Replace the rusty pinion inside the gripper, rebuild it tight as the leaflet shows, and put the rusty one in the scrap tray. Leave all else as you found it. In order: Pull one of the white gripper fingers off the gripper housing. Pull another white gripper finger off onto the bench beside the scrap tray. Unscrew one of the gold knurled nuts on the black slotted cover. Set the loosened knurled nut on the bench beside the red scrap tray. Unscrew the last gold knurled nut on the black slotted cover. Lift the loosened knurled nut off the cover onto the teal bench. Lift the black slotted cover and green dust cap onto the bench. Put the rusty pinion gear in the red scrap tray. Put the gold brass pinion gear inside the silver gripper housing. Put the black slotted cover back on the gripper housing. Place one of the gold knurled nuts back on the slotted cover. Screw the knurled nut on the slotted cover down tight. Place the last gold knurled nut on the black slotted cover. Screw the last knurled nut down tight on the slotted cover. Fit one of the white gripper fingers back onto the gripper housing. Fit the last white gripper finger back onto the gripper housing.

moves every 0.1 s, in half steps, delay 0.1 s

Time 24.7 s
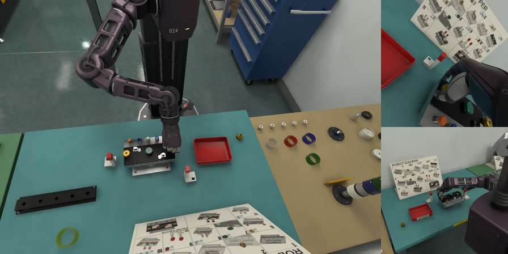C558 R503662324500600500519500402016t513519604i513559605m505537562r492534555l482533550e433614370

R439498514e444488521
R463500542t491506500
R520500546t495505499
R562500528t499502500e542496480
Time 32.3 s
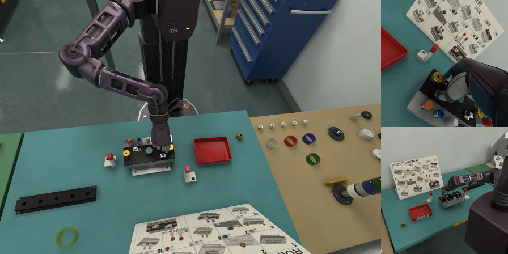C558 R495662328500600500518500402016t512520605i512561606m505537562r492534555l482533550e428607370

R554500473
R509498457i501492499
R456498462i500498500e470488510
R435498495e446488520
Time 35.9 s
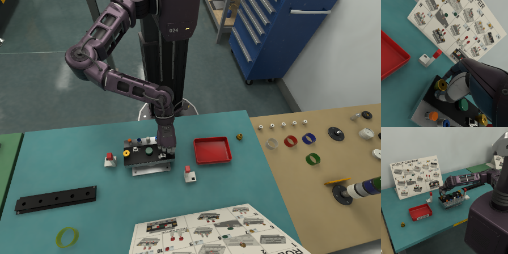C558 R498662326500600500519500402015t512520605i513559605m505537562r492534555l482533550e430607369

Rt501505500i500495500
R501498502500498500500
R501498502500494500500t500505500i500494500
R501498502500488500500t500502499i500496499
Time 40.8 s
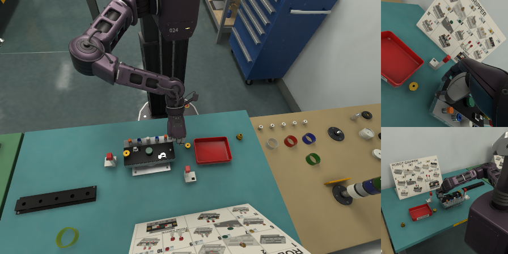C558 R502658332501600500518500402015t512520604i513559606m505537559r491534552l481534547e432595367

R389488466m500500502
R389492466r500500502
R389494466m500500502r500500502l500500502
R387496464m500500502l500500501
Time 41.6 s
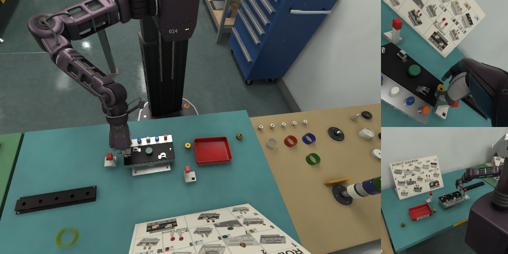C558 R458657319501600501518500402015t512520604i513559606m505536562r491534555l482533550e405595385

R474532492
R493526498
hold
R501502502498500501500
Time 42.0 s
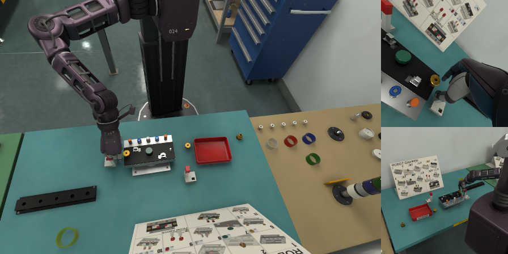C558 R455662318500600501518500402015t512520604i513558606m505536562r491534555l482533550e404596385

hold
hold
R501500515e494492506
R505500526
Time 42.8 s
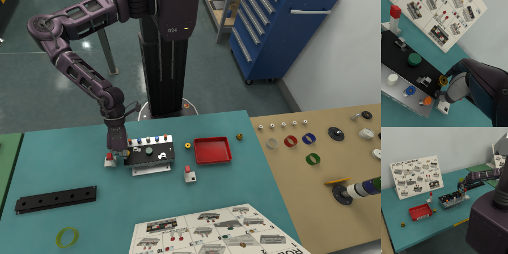C558 R462663320500600500518500402017t512520604i512562606m505537562r491534555l482533550e407596382

R483496457
R444498477i500499500
R439498514t498502500
R463498542
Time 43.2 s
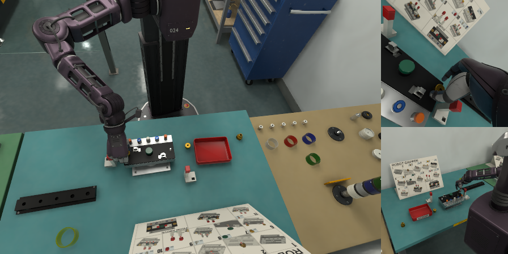C558 R456662316500600500518500402019t516516605i513559605m505537562r491534555l482533550e406596384

R520498546t496505500
R562498528
R564500489e540498461
R540500461t500499500
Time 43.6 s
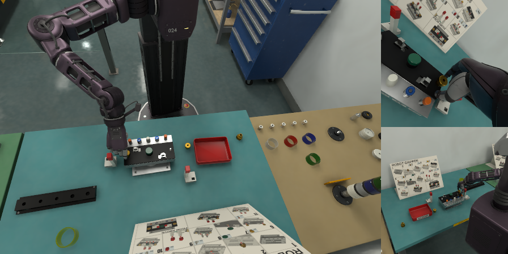C558 R462663320500600500518500402016t512520605i512562606m505537562r491534555l482533550e407596382

R481496456t500499500
R442498477
R440498516
R463500542t491507499
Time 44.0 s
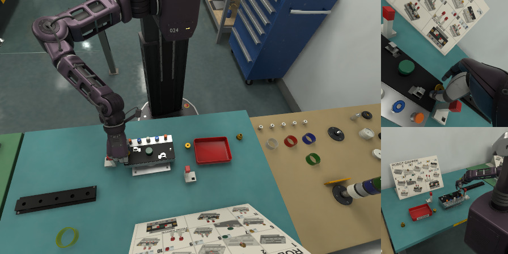C558 R456662316500600500518500402020t516515605i513559606m505537562r491534555l482533550e406596384

R520502546t496506499
R560500528t499502500
R564498489
R540498461i502490499
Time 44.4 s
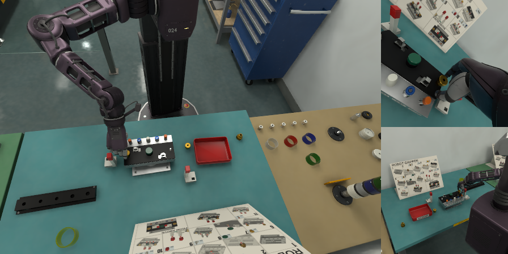C558 R462662320500600500518500402016t512520605i512562606m505537562r491534555l482533550e407596383

R483498457
R441498476i500499500
R439498514
R462500542t491506499
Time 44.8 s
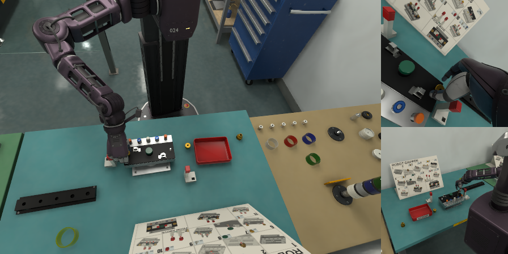C558 R456662316500600500518500402019t516516605i513559606m505537562r491534555l482533550e406596384

R520502546t495505499e489494510
R560498528t499501500
R564498489
R540498461t501500500i502490499
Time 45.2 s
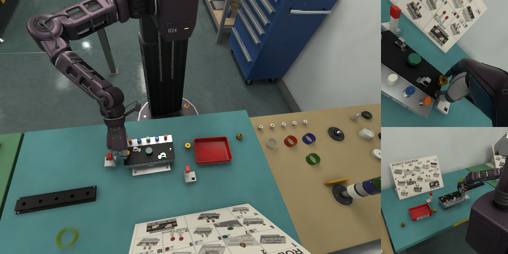C558 R462662320500600500518500402017t512520605i512562606m505537562r491534555l482533550e407596382

R483498457
R441498476i500499500
R437500515
R462500542
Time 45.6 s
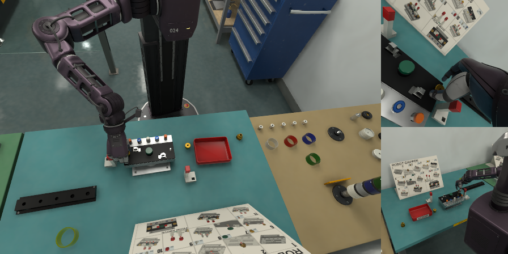C558 R456662316500600500518500402019t517515605i513559606m505537562r491534555l482533550e406596384

R520500546t494505499
R562498528t499502500
R566498488e540498461
R540500461t501500500i502490499
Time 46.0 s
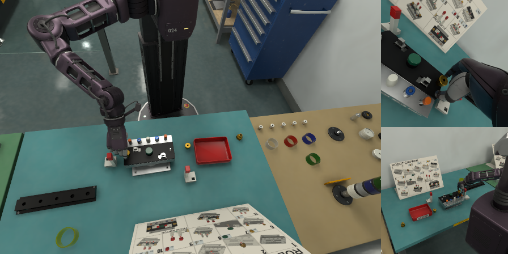C558 R462662321500600500518500402016t512520605i512562606m505537562r491534555l482533550e407596382

R481496456
R439498476i500499500
R437498515
R463500542t491505499
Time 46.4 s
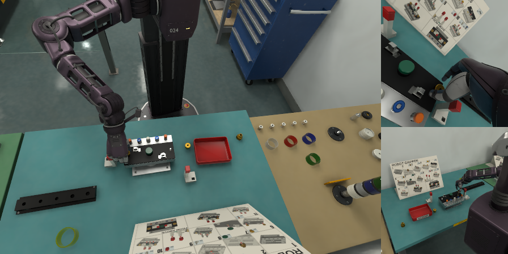C558 R456662316500600500518500402019t517516605i513559606m505537562r491534555l482533550e406595384

R520500546t494505499
R562498528t498501500
R564498489
R540498461i502490499
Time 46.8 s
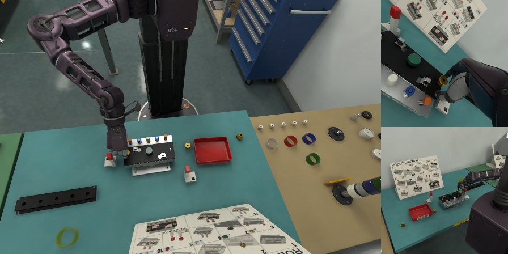C558 R462662320500600500518500402017t512520605i512562606m505537562r491534555l482533550e407596383

R482498458e509492490
R442498477i500499500
R439498514
R463500542t491507499
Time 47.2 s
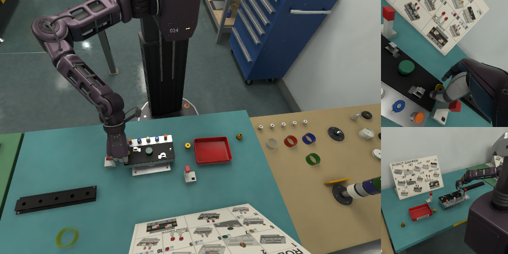C558 R456662316500600500518500402019t515516605i513559606m505537562r491534555l482533550e406595384

R520500546t496505499
R560498528t499502500
R564498489
R540500461t501500500i502490499
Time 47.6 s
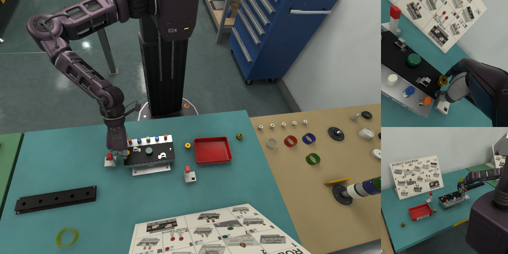C558 R462662320500600500518500402016t512520605i512562606m505537562r491534555l482533550e407596382

R482498458
R441498476i500499500
R439498514
R462500542
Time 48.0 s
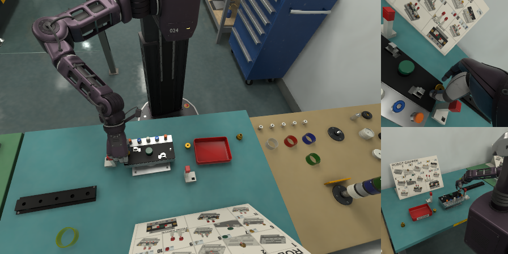C558 R456662316500600500518500402019t517516605i513559606m505537562r491534555l482533550e406596384

R520500546t495505499e489494510
R562498528
R566498488
R540498461t500499500i502490499
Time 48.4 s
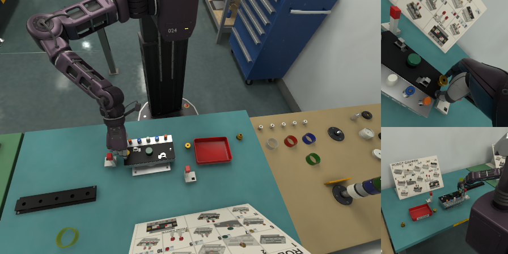C558 R462662320500600500518500402016t512520604i512562606m505537562r491534555l482533550e407595382

R481498456t501499500
R441498476i500499499
R437498515t498502500
R462500542t491506500i500501500
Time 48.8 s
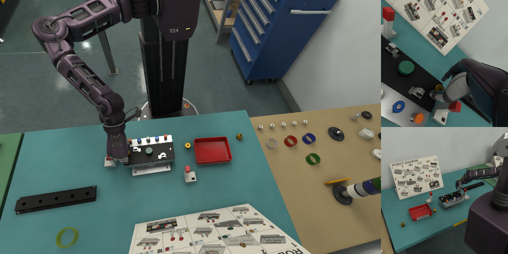C558 R456662316500600500518500402019t517515605i513558605m505537562r491534555l482533550e406595384

R520500546t495506499
R562498528t499502500
R564498489
R540500461t500499500i502490499e538496464
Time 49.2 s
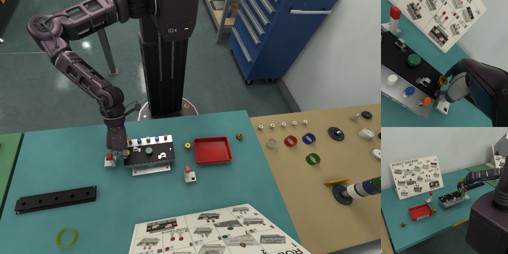C558 R462662320500600500518500402016t513520604i512562606m505537562r491534555l482533550e407596383

R482498458
R440498474i500499500
R441498501
R461500517t491506499
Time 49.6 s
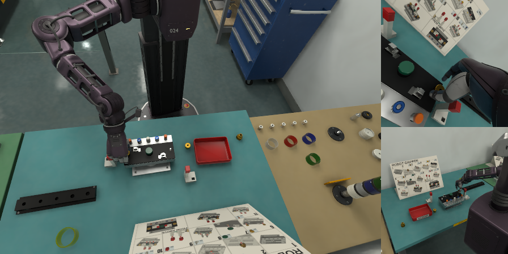C558 R456661315500600500518500402021t517514605i513559605m505537562r491534555l482533550e406595383

R489502518t494507499
Rt499502500
hold
hold
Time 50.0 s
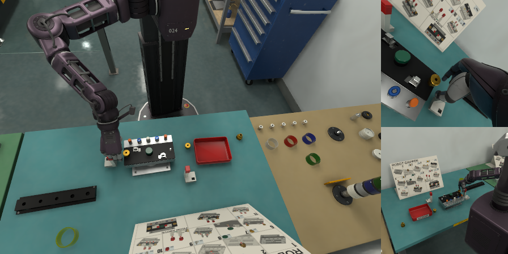C558 R455662317500600500518500402015t512520604i513559605m505537562r491534555l482533550e404595385

hold
R499500515
R503500528
R531498530
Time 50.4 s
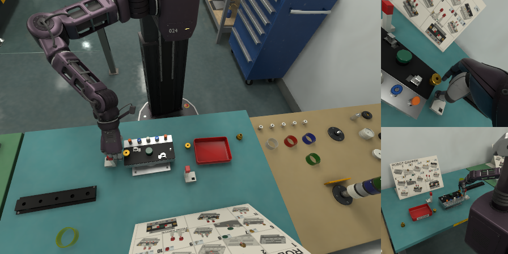C558 R455662320500600500518500402015t512520604i513559605m505537562r491534555l482533550e403595386

R561498518
R563498487
R538500462i502490499
R483498457500498500500
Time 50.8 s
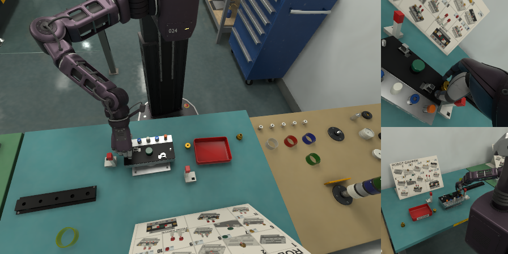C558 R464662318500600500518500402015t512520604i513560605m505537562r491534555l482533550e409596381

R441498476i500499500e484494514
R439498514e463488534
R463500542e463494536
R520500546t495505499
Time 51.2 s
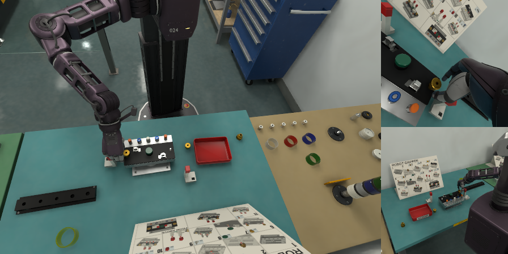C558 R455662319501600500519500402016t513519605i513559605m505537562r491534555l482533550e404595385

R560498528t499502500
R564498489
R540500461t501500500i502490499
R483498455
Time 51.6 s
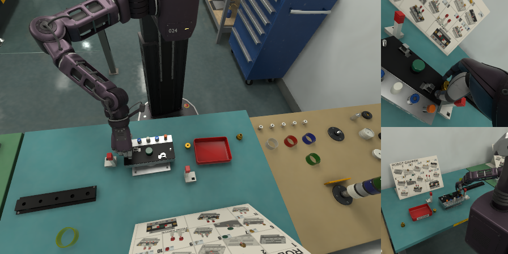C558 R464662318500600500519500402015t512520605i513560605m505537562r491534555l482533550e409596381

R441498476i500499500
R439498514
R462500542t491505499
R520500546t494506499
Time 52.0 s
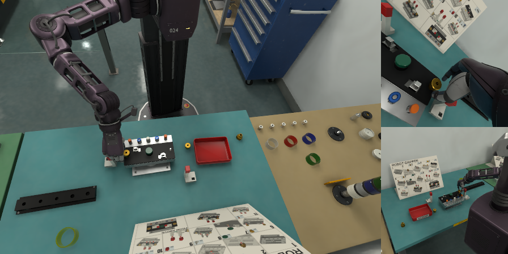C558 R455662319501600500519500402016t514519604i513559605m505537562r491534555l482533550e404596386

R560500528t498502500
R564498489e540498461
R540500461t500499500i502490499
R482498458i500496499
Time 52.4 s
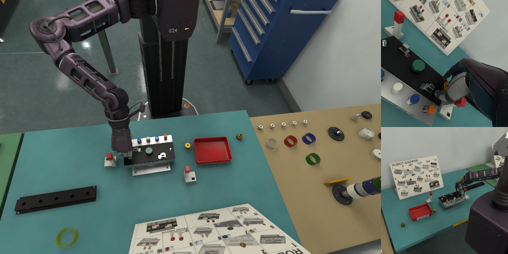C558 R464662318500600500519500402015t512520604i513559605m505537562r491534555l482533550e409595381

R441498476i500499500
R437498515t498501500
R462500542t491505500
R520500546t495506499
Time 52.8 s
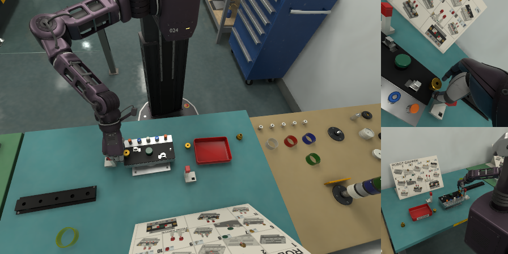C558 R455662319501600500519500402017t514518605i513559605m505537562r491534555l482533550e404595386

R562498528t499502500
R564498489i500499500
R535502461i501492499e538496464
R479498456
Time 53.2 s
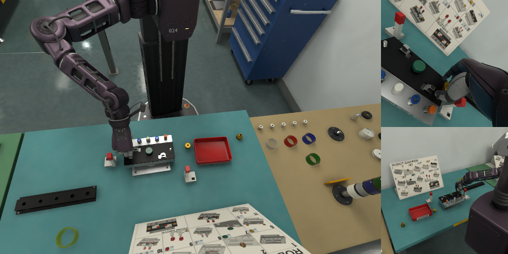C558 R464662318500600500519500402015t512520605i512560605m505537562r491534555l482533550e409596381

R440498474i500499500
R442500503
R466502518t491504499
R507504521t494505499
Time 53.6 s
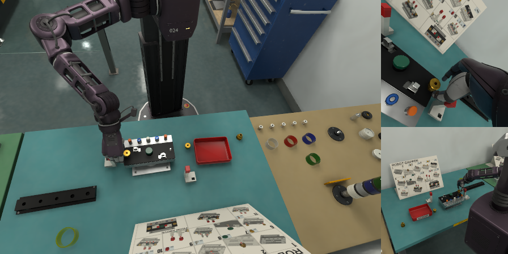C558 R455662316501600500519500402016t513519605i513559605m505537562r491534555l482533550e405595384

R531500517t499501500
R531500511
hold
hold
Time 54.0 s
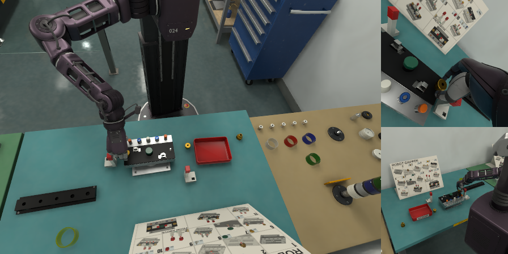C558 R459662318500600500519500402015t512520605i513559605m505537562r491534555l482533550e406595383

hold
hold
Rt500506500i500494500
R503498501500498500500
R501498502500494500500i500494500
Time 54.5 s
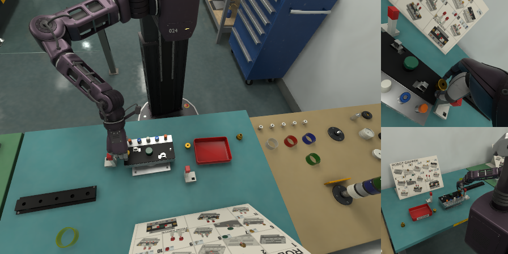C558 R459662318500600500519500402012t512522605i512557606m505537562r491534555l482533550e406595383

R501496502500488500500t501504499i501495499
R500496500500480500500t501510497i502489497m500500498r500500498l500500498
R500496500500476500500t502516495i503484495m500500497l501500498
R501494502500476500500i502485495r500500497
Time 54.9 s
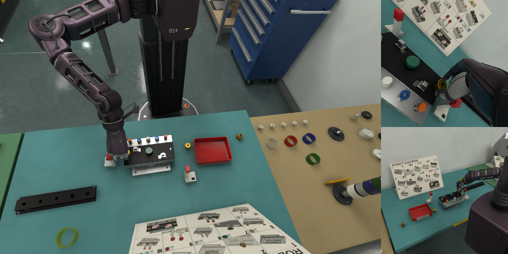C558 R459662318500600500529500404011t512523605i513555606m505537561r491534554l482533549e405595384

R501494504500478500500t501512497i501488497m500500497l501501498
R503494503t500508498i500492498r500500498
R503496501i501492498m500500497r500500498l500500498
Rr500500498l500500498
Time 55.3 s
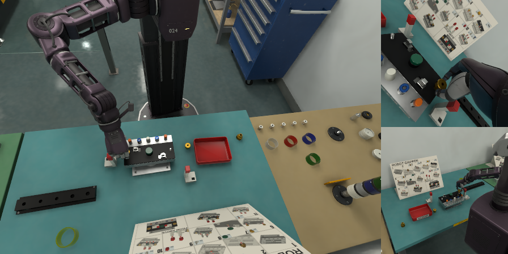C558 R459661318500600500540500408010t512523605i512556606m505537558r491534552l482534547e405595385

Rt501508498m500500498r500501498
hold
R501492502
R501482502
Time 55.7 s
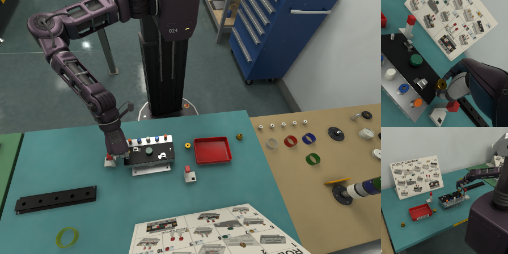C558 R459661318500600500540500408011t512523605i513555606m505537556r492535550l482533545e405595385

R499478492498502501500
R494482477498506501500t500509498i501491498m500501499r500501499l500501499
R488494453500514500500t501511497i502489497
R481506432500522500500t501513497i502488497m500501498r500501498l500501499e535500467
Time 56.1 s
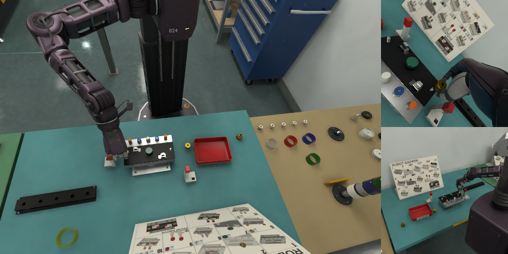C558 R458657315500600500538500407011t512523605i512555606m505537555r492535549l482534545e406594383

R481520426500526500500t501514496i502486495l500501499e544502462
R481532432500526500500t501515496i502485495
R485552448499520503500t501516495i502483494m500500499
R490574465i503484495l500500499
